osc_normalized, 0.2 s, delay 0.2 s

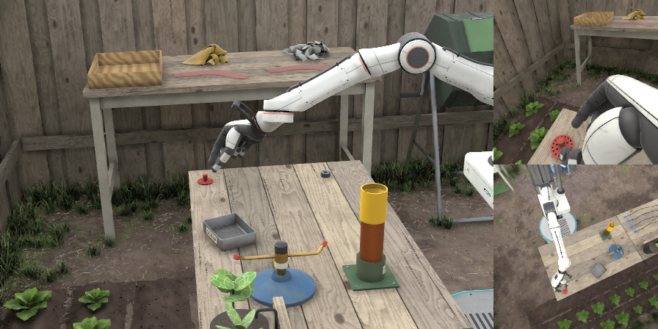R 951 -159 63, 59 11 -80, 18 -98 -1, 22, tips 21 36 176, 21 97 178, 9 62 106, -14 57 94, -30 55 84. Base. Camera 911 1883 890, -3 -92 -38, -100 4 -3

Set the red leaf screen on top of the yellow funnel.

[0.061, 0.008, -0.085, -0.006, 0.003, -0.007, 0.83, 0.001, 0.016, 0.000, 0.001, -0.018, 0.001, 0.000, 0.000, 0.000, 0.000, 0.000, 0.000, 0.000, 0.000, 0.000, 0.000, 0.000, 0.000]
